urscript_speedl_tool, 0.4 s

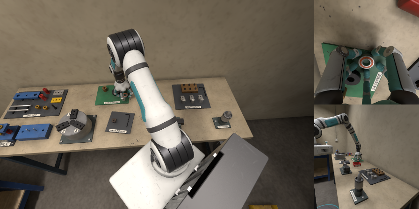R -234 819 647, 0 100 0, -63 0 -78, 52, tips 0 -34 146, 32 -11 146, 20 27 146, -20 28 146, -32 -11 146. Camera 842, 0 83 56, 100 0 0

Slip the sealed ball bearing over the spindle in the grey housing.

speedl(in_tool([0.000, 0.000, 0.000, 0.00, 0.00, 0.00]), a=5)
rq_move(184)
set_thumb([0.000, 0.011, 0.000])
set_index([-0.010, 0.003, 0.000])
set_middle([-0.004, -0.006, 0.000])
set_ring([0.004, -0.006, 0.000])
set_little([0.010, 0.003, 0.000])
